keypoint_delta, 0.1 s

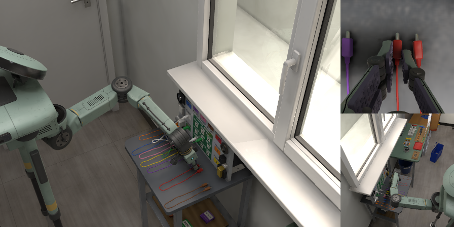R 89 1577 1359, 29 94 18, 52 1 -85, 11. Base. Camera 2361, -1 68 74, 100 1 0

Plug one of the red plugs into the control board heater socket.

R497494500507500489496499508 B500500500
